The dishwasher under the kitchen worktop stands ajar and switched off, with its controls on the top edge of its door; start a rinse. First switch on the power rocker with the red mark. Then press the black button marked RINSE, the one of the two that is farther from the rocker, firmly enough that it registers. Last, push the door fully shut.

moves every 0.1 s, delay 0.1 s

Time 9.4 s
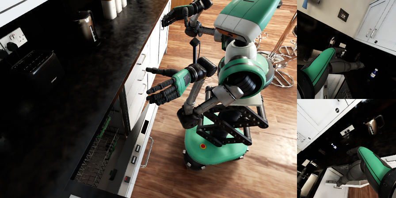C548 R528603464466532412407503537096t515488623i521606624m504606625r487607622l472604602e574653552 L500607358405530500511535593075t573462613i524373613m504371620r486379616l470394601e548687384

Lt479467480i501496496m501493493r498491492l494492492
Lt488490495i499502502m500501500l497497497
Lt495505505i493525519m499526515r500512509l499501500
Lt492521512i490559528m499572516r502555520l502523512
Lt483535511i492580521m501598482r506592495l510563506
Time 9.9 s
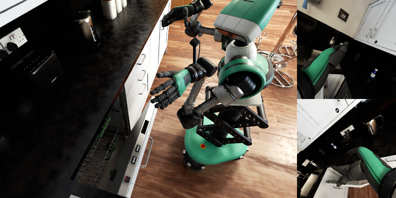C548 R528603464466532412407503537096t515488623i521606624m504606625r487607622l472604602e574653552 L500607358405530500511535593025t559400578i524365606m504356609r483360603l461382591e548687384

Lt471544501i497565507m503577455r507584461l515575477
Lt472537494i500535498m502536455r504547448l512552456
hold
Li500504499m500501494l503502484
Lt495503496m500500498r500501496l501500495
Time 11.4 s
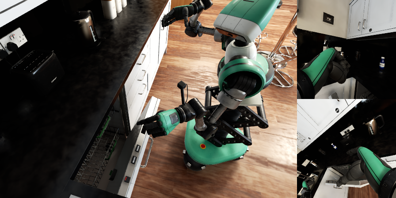C548 R528603464466532412407503537096t515488623i521606624m504606625r487607622l472604602e574653552 L491637336409542498529565571000t521456580i518453624m506456575r490460566l478461559e576706378

L492546472485505495500
L493547472485505495500
L494548474484505496500
L494549476484505496500
L493550479484506495500
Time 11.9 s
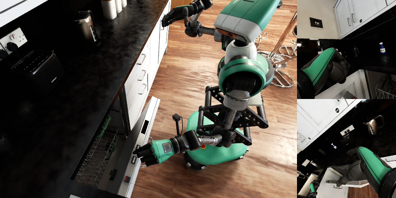C548 R528603464466532412407503537096t515488623i521606624m504606625r487607622l472604602e574653552 L487662320413550493541578546000t521456580i518453624m506456575r490460566l478461559e598707368

L493551481484506495500
L493549485486505496500
L493545489487504496500
L493538494489503496500e508439454
L494530499492503497500e495463475
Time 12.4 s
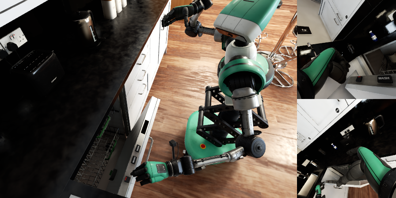C548 R528603464466532412407503537096t515488623i521606624m504606625r487607622l472604602e574653552 L484688310417554486552583519000t521456580i518453624m506456575r490460566l478461559e616686344

L496518501495502498500e493485490
L498507501e497495497
Le499499500
hold
hold
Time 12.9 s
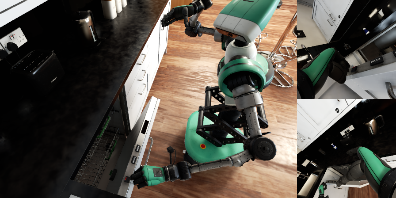C548 R528603464466532412407503537096t515488623i521606624m504606625r487607622l472604602e574653552 L482697310419556484555583511000t521456580i518453624m506456575r490460566l478461559e614676337

L500501499
L498503499
L498505499
L498505499
L498504499
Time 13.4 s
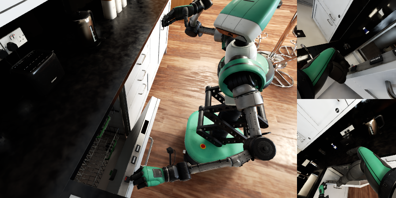C548 R528603464466532412407503537096t515488623i521606624m504606625r487607622l472604602e574653552 L481698310419556484555583511000t521456580i518453624m506456575r490460566l478461559e614675336

L498504499
L498505499
L498506500
L498505500
L498504501
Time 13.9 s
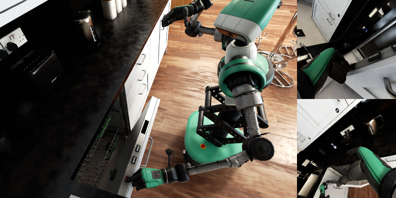C548 R528603464466532412407503537096t515488623i521606624m504606625r487607622l472604602e574653552 L480701309419556484555583511000t521456580i518453624m506456575r490460566l478461559e612675336

L498505501
L498506500
L500500500i500498501
hold
hold
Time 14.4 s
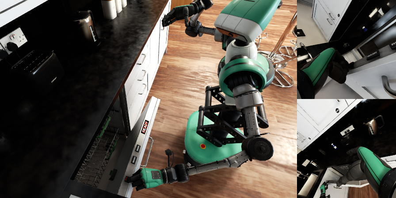C548 R529603464466532412407503537096t515488623i521606624m504606625r487607622l472604602e574653552 L480702309419556484555583511000t521456580i517452624m506456575r490460566l478461559e611675336

Li499499500
hold
Li499500500
Li499498501
L502494502
L506487507500501500500i499500500
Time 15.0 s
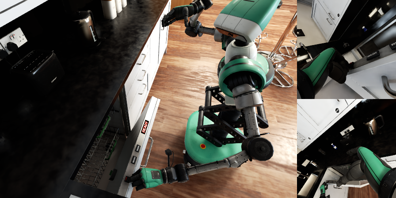C548 R528603464466532412407503537096t515488623i521606624m504606625r487607622l472604602e574653552 L480702310419556484555583511000t521456580i517451625m506456575r490460566l478461559e611675336

L510483518500501499500i500501500
L513483530500502499500
L513485538500502499500
L512490540500502499500
L510495542501502499500
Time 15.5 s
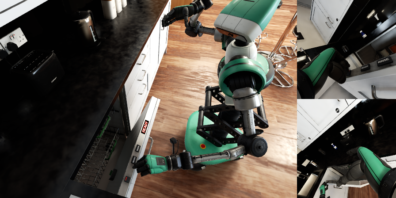C548 R528603464466532412407503537096t515488623i521606624m504606625r487607622l472604602e574653552 L485694323420558486557582510000t521456580i517452625m506456575r490460566l478461559e618692349

L509500541501503498500
L507504538
L504507534500502499500
L501510525500502499500
L499512515
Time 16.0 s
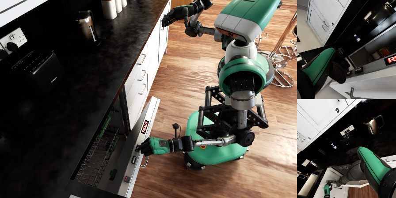C548 R528603464466532412407503537096t515488623i521606624m504606625r487607622l472604602e574653552 L489696343421560489559580508000t521456580i517452625m506456575r490460566l478461559e619707370

L499508506
L499503502
L500500500
hold
hold
L500501500
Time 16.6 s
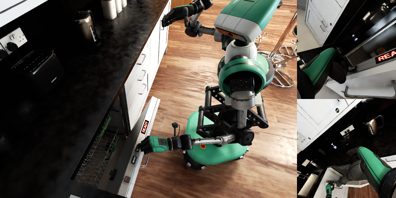C548 R528603464466532412407503537096t515488623i521606624m504606625r487607622l472604602e574653552 L488699346421560489560580508000t521456580i517452625m506456575r490460566l478461559e620707372

L499504500
L499506501
L499506501
L498505501
L498504501501501500500
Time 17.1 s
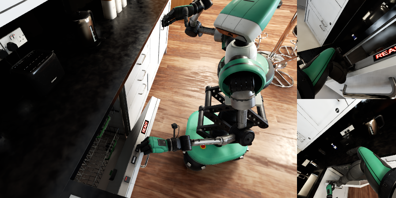C548 R528603464466532412407503537096t515488623i521606624m504606625r487607622l472604602e574653552 L488701346421560489560580508000t521456580i517452625m506456575r490460566l478461559e620707372

L498504501i500501500
L498505500500500500500
L498506500
L498506501
L500500500
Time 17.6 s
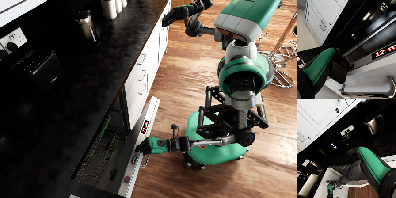C548 R528603464466532412407503537096t515488623i521606624m504606625r487607622l472604602e574653552 L487703346420559490559580508000t521456580i517452625m506456575r490460566l478461559e620707370

hold
hold
hold
hold
hold
L507493503500501501500
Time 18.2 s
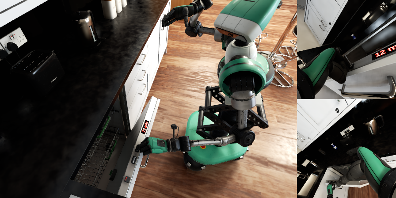C548 R528603464466532412407503537096t515488623i521606624m504606625r487607622l472604602e574653552 L487702346421560490560580508000t521456580i517452624m506456575r490460566l478461559e620707370

L516486507500502503500
L529487518500503505500
L538493529500505506500i500499500
L540503536500505506500
L537512539501505507500
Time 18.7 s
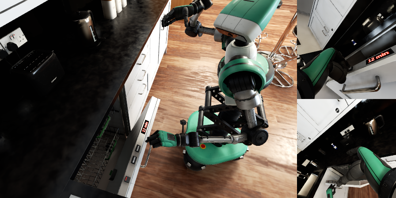C548 R528603464466532411407503537096t515488623i521606624m504606625r487607622l472604602e574653552 L500698356416554494554584504000t521456580i518454624m506456575r490460566l478461559e633701369

L533522540501505507500
L527529540500506507500i500498501
L515535539500506507500
L504537536500506507500
L491527527500505505500
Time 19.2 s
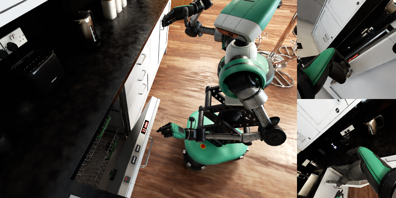C548 R528603464466532412407503537096t515488623i521606624m504606625r487607622l472604602e574653552 L512711377410543501543590500000t521456580i518453624m506456575r490460566l478461559e646689363

L483514517500503503500i499499500
L487504508500502502500
L496501503
hold
Li500498501
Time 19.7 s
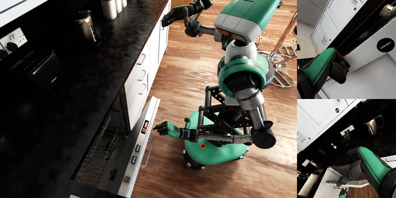C548 R528603464466532412407503537096t515488623i521606624m504606625r487607622l472604602e574653552 L507717383408539505539592498000t521456580i518454624m506456575r490460566l478461559e637694362

L499499500
L493496502
L486492504
L479490506
L475488507
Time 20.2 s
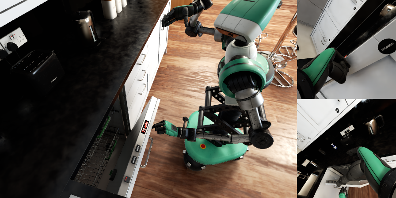C548 R528603464466532412407503537096t515488623i521606624m504606625r487607622l472604602e574653552 L503715384408539505539592498000t521456580i518457623m506456575r490460566l478461559e636696363

L467486509i499495502
L462485511500499500500i499494502e471521516
L459485512e466522519
L458486512i498493502e463520522
L459487512500500500500
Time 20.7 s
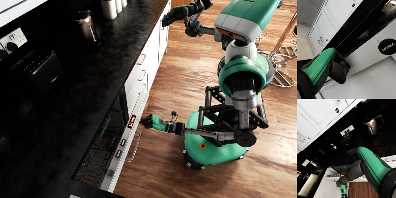C548 R528603464466532412407503537096t515488623i521606624m504606625r487607622l472604602e574653552 L485708389408539504539592498000t521457581i518458623m506456575r490460566l478461559e622706369

L460488512
L462490511i498492503
L464491510
L468493509i498492503
L472495508i498490503
